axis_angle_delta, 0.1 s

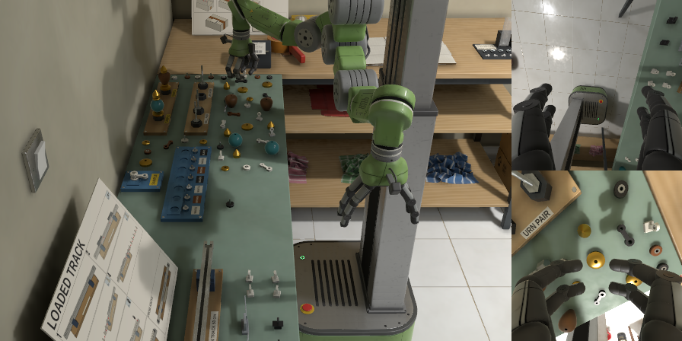R 361 -441 56, 0 0 -100, -57 -82 0, 34, tips 18 -26 131, 18 24 130, -18 24 130, -18 -25 131. L 54 565 210, 0 0 -100, 100 7 0, 126, tips 18 74 147, 18 -74 147, -18 -74 147, -18 74 147. Base. Camera 305 1602 1016, 0 -83 -56, -100 0 -1

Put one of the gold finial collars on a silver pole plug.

right position: -0.1 0.2 -1.8; gripper: 3.4; thumb: 0.0 0.0 0.0; index: 0.0 0.0 0.0; middle: 0.0 0.0 0.0; ring: 0.0 0.0 0.0
left position: 0.0 0.0 0.0
